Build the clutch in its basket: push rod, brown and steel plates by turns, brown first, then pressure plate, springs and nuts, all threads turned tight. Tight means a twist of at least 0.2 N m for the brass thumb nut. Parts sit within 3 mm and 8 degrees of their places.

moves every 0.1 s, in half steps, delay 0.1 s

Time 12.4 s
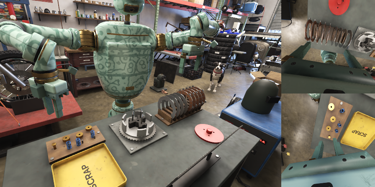C525 R429578350499600500592501461032e374514397 L561549425500600500420500440110e602502485

R489588475498514499500e515532485
R495570487e512532488
R500546496e508522492
R502522501
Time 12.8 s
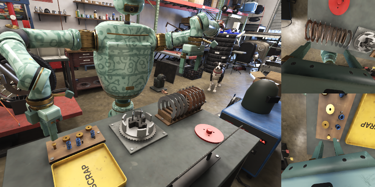C525 R426596344500600501587500451032e377520394 L561549425500600500420500440110e602502485

hold
hold
hold
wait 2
R499496502
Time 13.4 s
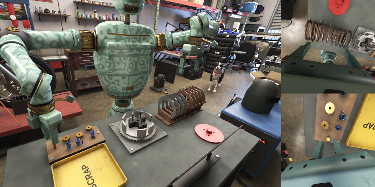C525 R426599344500600500588500452032e377522393 L561549425500600500420500440110e602502485

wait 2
R500500500
hold
R500502500
R500514500
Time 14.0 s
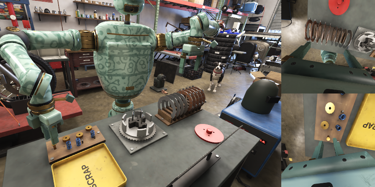C525 R426598344500600500588500452032e377521393 L561549425500600500420500440110e602502485

R501526498
R501526498
R500522500
R499512502500500500500
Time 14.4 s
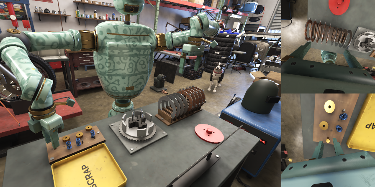C525 R426603344500600500587500452032e378523393 L561549425500600500420500440110e602502485

hold
hold
R500498500500500500468
hold
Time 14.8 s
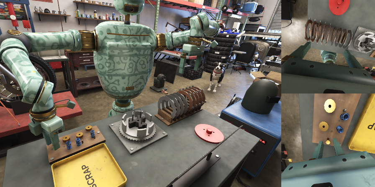C525 R426605344500600500587500452032e378524392 L561549425500600500420500440110e602502485

hold
hold
R499494502 L499500502500500500460
R499470502 L499504502498500499460
R504444502500502500500 L499508502498500499460
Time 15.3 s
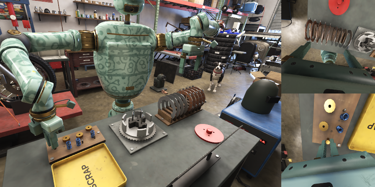C525 R426604344500600500587500452013e378524392 L561549425500600500420500440103e602502485

R526430511500508500500 L499512502500500500460
R549430524500518500500 L499518502500500500460
R571448533502526501500 L500524500500500500487
R585468540502530501500 L502528501
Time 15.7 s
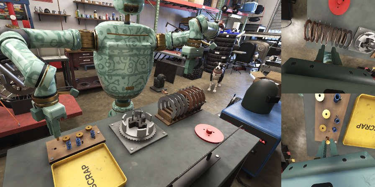C525 R431591346500600500584499446013e378519393 L561552425500600500420500440022e602503485

R591476542500532500500 L502530501
R590478544500532500500 L499530502
R592478545500534500500 L498530504
R591476542500534500500e561482476 L499530502
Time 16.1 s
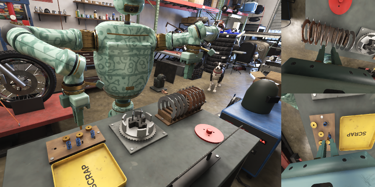C525 R451585355499600500569500427013e387516388 L561558425500600500420500440020e603507484

R591476542501534498500 L500530500
R591476542499532497500 L499530502
R590480544500532500500 L499528502
R591480542500534500500 L500524500
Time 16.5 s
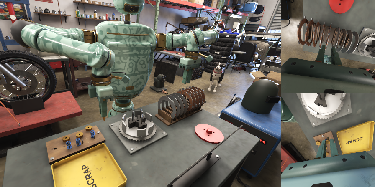C525 R470580365500600500548500412013e401514383 L561565425500600500420500440020e604510484

R593484543500534500500 L500522500
R592490545498532499500 L499520502
R586504542499530497500 L499514502
R576520536499528497500 L499510502
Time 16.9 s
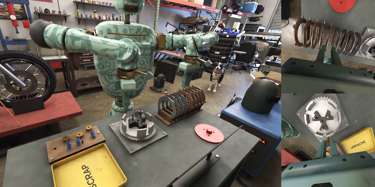C525 R491577375499600500525500403013e419513381 L561571425500600500420500440020e604513484

R546532520 L499508502
R516536509500506500500 L500506500
R499522502
R498506499
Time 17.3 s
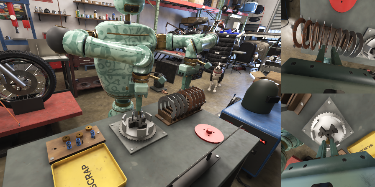C525 R501583380499600500512500401013e430517381 L561573425500600500420500440020e604514484

hold
hold
hold
hold
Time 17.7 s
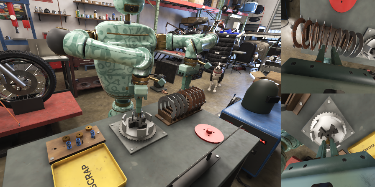C525 R501584380499600500512500401013e430518381 L561573425500600500420500440020e604514484

R497500501 L497498501
hold
L499498502
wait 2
R500502500499500497500
R501506498
R500516500
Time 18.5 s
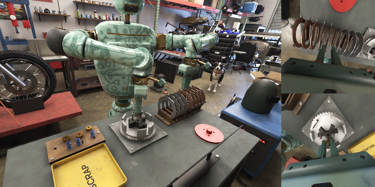C525 R501584380500600500512500401013e429518380 L561573425500600500420500440020e604514484

R499524502
R500522500
R500514500
R499510502
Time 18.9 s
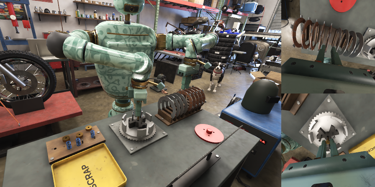C525 R501588380501600500512500401013e429521380 L561573425500600500420500440020e604514484

R499508502
hold
R500500500
hold
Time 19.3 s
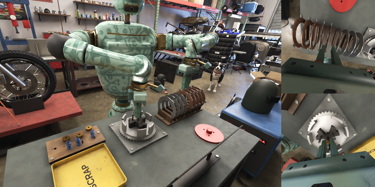C525 R501590380501600500512500401013e429522380 L561573425500600500420500440020e604514484

hold
R500510500 L503520499500502500500
R500522500 L507538499502502501500
R499526502 L504542500
R499522502 L502534501
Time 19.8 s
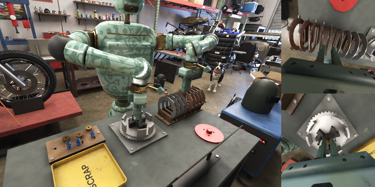C525 R501593380501600500512500401013e430523380 L562578425500600501419500441020e604516483

R499512502 L499518502
R500504500
hold
hold
R499500502500500500511 L500500500500500500480
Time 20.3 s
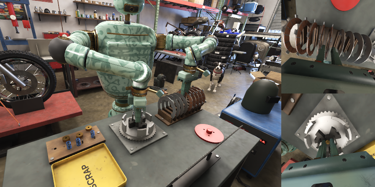C525 R501596380501600500512500401013e430525380 L562582425500600501419500441020e605518483

hold
hold
hold
R500496500 L499494502
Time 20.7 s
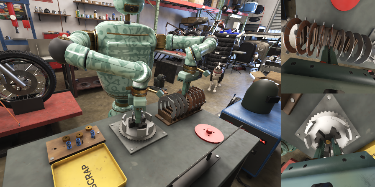C525 R501596380501600500512500401024e430525380 L562582425500600501419500441004e605518483

R500480500 L499472502
R499462502 L500444500
R499442502 L500420500
R498428499 L500406500
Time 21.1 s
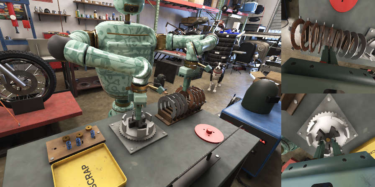C525 R501591380501600500512500401024e430523380 L562573424500600501419500441004e604515484

R499424497504504495500 L500398500
R500432496510510493500 L498396499499500502500
R499450493513514490500 L485402489495498507500
R500468491516516489500 L470414478491498511500
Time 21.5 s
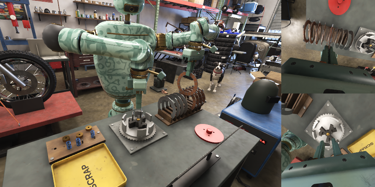C525 R501575379504600504507504400024e427515381 L562551424498600500419498441004e603505485

R499476488516516488500 L452450466485500520500
R499478488516516488500 L438486457480500526500
R498478490516518488500 L432506455478500530500
R500478491516518488500 L431512454477500532500
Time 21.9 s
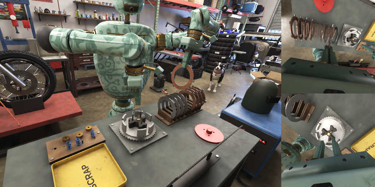C525 R501570376515598515496516401024e422517380 L551543416483598488421479442004e601504482

R500478489517516486500 L431514454477500532500e503542484
R500478489517516486500 L431514454476500531500
R499476488516518488500 L431512454476500531500
R500474491515518487516 L430512456477500532500
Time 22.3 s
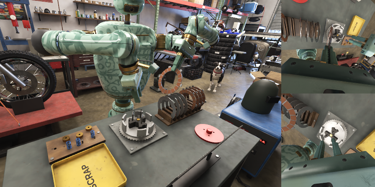C525 R501565374527593525486530406024e417519380 L536545406462588472429453448004e602513477

R500476489515516487500 L432512457477500532500
R499476488516516488500 L432510457476498531500
R499478488516516488500 L434510456476498529500
R500480491514514489500 L437508459479500528500
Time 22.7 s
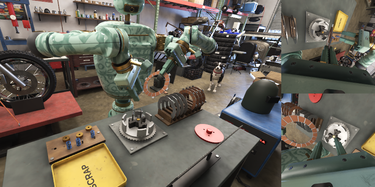C525 R501560371539586532477543412040e413522380 L521547396444572458443430457004e600524472

R501484494510510493500 L450506469483500523500
R499490497506506496500 L467506481486500516500
R500496500 L484502493
R500498500501502498500 L494500499498500504500
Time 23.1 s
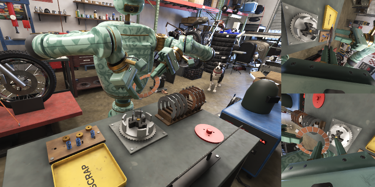C525 R501557370545582535474549417040e411523380 L512549390435558451453419465004e597533468

hold
hold
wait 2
R501498503
L500500500
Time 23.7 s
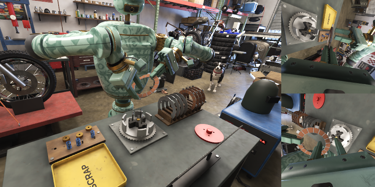C525 R501557370546582535474550417040e410524381 L512549390434557451454418465004e597534468

hold
hold
hold
R500514509499498497500
R503526514
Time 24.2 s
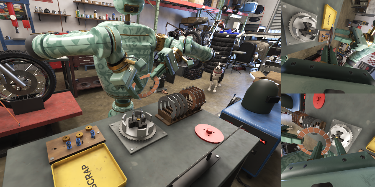C525 R501557370546582535474550417040e410524380 L512549390434558451454418465004e597534468

R504526515 L499500502
R506520511
R506512507
hold
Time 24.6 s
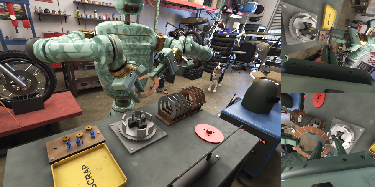C525 R502562373547581535475550417040e410527381 L512549390434558451454418465004e597534468

hold
R499500502501500498460
hold
hold
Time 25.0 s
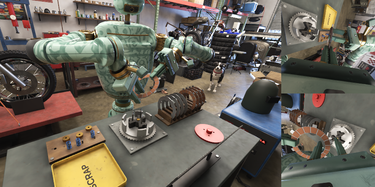C525 R503563373547581535475550417033e410528381 L512549390434558451454418465004e597534468

hold
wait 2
L500498500498500499517
hold
hold
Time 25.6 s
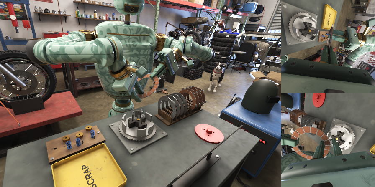C525 R503563373547581535475550417027e410528381 L512549390435558451454418466017e597534468

hold
L510490511
L531474524
R500502500497500503500 L543474532505500493500
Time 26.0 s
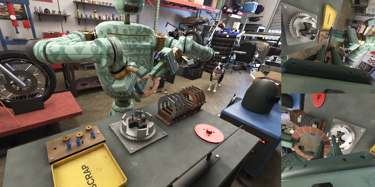C525 R503563373547581535475550417027e410528381 L513548390435557451454418466021e598534469

R496510498493500510500 L543490532514500482500
R492518494488500517500 L535508524520500474500
R489524491484500521500 L526520516522500470500
R489524491483500523500 L522526514522500470500
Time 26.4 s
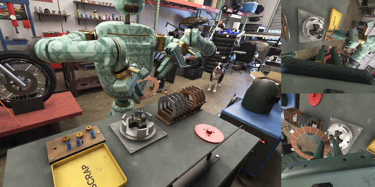C525 R502566372542586531472544415027e411526380 L522546397442568456445427459021e601527473

R489526491483500523500 L522528514524500469500
R491526492482500525500 L522528514524500469500
R490524489482502525500 L522526514523500468500
R490524489482500525500 L524524515522500470500
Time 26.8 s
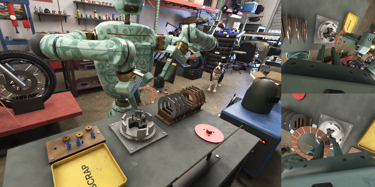C525 R500572370525595519465527410027e416522380 L527552399459586470431449448021e598519468

R489524491483500523500 L524524515522500470500
R489530491483500523500 L522524514523500468500e473458473
R491538492484500521500 L522522514523500468500e469458471
R492548494488500517500 L522534514522500470500
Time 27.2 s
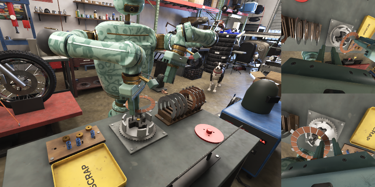C525 R498578367508600506462508408027e422519380 L532558403480597486422476442021e593511463

R495552498494500508500 L519556513518500475500
R497548501 L512564507512500483500
R499538502 L507556505506500492500
R499524502 L500536504
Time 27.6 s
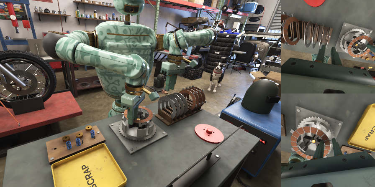C525 R496589366500600500461500408027e426522380 L536569405498600499420498440021e588509457

L498514504
hold
hold
hold
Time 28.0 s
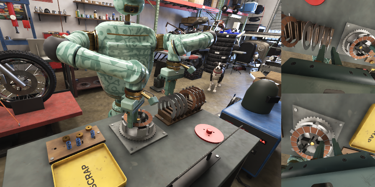C525 R496592366500600500461500408027e426524380 L536574405499600500420499440021e588511456

hold
L500498500
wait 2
R502500501 L497520503
R502504501 L496538505503500499500
R501512503 L498542504
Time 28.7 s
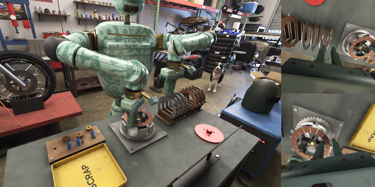C525 R497592366500600500461500408027e426524380 L536575405499600500420499440021e588512456

R499520502499502497500 L499532502
R500524500 L497518501
R499524502500500500500
R499524502 L499500502
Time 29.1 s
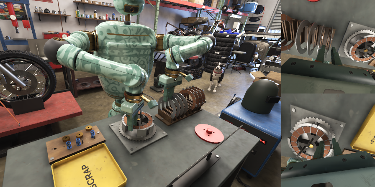C525 R497596366501600500461500408027e426527380 L536582405500600501420500440021e588516455

R500522500
R500522500
R499520502
R499512502
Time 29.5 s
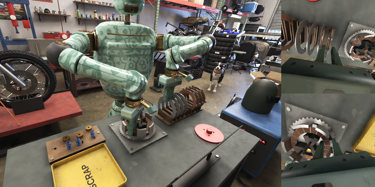C525 R497602366500600500461500408027e427530380 L536582405500600501420500440021e588516455

hold
hold
R499500502500500500510 L500500500500500500480
hold
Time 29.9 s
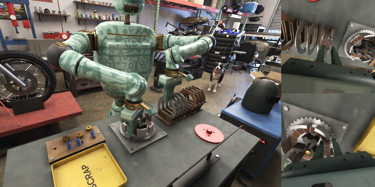C525 R497603366500600500461500408027e427531380 L536582405500600501420500440021e588516455

hold
hold
R500490500 L499482502
R500472500 L500456500
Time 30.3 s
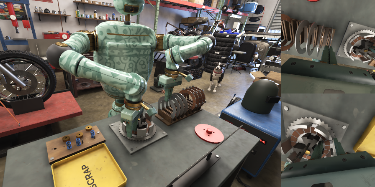C525 R497603366500600500461500408036e427531380 L536582405500600501420500440002e588516455

R500450500 L500426500
R499432502 L500408500
R500424500 L495402498496498505500
R500422500 L486404492489494510500
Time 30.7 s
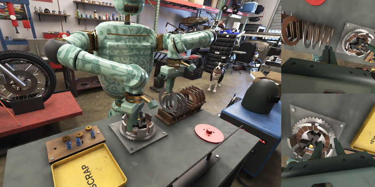C525 R497593366501600500461500408037e426525380 L536568405500600501420500440002e587508456

R503424503505500498500 L480428487482492516500
R506430507512500492500 L472462485475490522500
R508444508518500488500 L468486484474488526500
R509460508521500487500 L469494482474488526500
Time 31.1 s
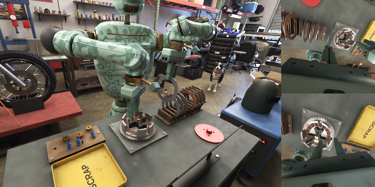C525 R497577367503600504461505408037e425517380 L531553403488599488424483437002e590505460

R509472508522500485500 L469496482474488524500
R510476511522500485500 L468494484474488526500
R509474510523500486500 L468492484474488526500
R510472511523500486500 L470492485474488526500
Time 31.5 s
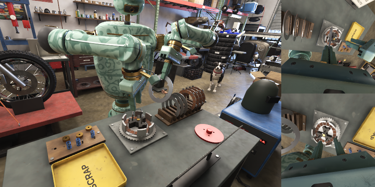C525 R499570369513597520463524410037e423517380 L524552399473590467436457436002e594514464

R510474511522500484503 L470492485474488526500
R509474510522500484500 L469492486474488526500
R509474510522500485500 L471492487474488524500
R509474508521500487500 L472490485474488524500e505538509
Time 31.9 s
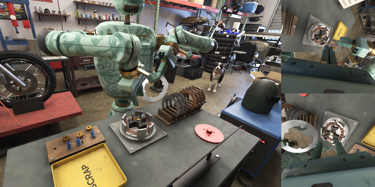C525 R502564371524590536467543416040e422519380 L518551395461576447452435442002e597523466

R508480508516498489500 L475492487478490521500e505534509
R504486506511498494500 L482494492482494516500
R503492503506500496500 L489496495490496509500
R501496503 L496496498
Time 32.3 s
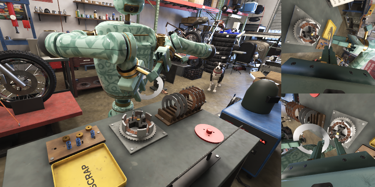C525 R503560372530583548471555422040e422521380 L513549392456559433467419451002e597530468

L499498502497500501500
L499498502
hold
R503502503501500498500
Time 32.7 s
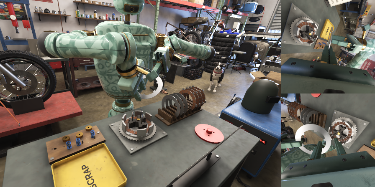C525 R503560372531582548471556423040e422521380 L512549391455557431469418452002e597532468

R509510508499500497500
R510514511499500497500
R509512510
R506508507
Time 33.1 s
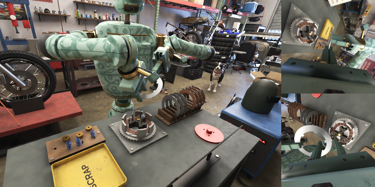C525 R505561374532582548472557422040e422522380 L512549391455557431469418452002e597532468

hold
R499502502
R499500502500500500460
hold
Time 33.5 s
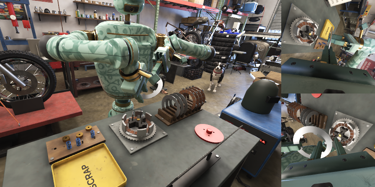C525 R506563374532582548472557422040e423523380 L512549391455557431469418452002e597532468

hold
hold
R499500502
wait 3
L500498500500500500518
hold
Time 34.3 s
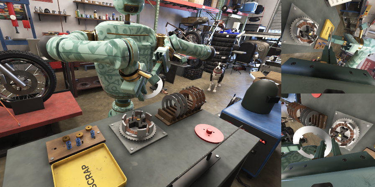C525 R506563375532582548472557423023e422523380 L512549391455557431469418452002e597532468

hold
hold
L507490514
L519476532
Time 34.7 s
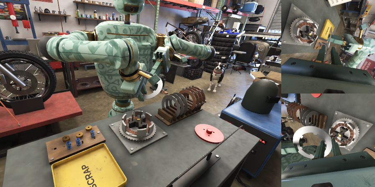C525 R505563375532582548472557422023e422523380 L513549391455557431469418452020e597532468

R500500500497500501500 L535474546504502495500
R496506498492500503500 L552486551514506489500
R493514497488500508500 L562504549521508481500
R488520493484500512500 L561516544523510477500
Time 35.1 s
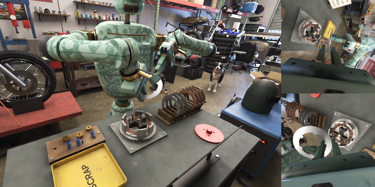C525 R505564374531583546471554421023e422523380 L520545400456562435465421449020e602527477

R487522490478500515500 L559524539526512476500
R487522490478502516500 L560526537528512477500
R488522493478502515500 L562524538526512476500
R488522493478500515500 L562524538526512474500
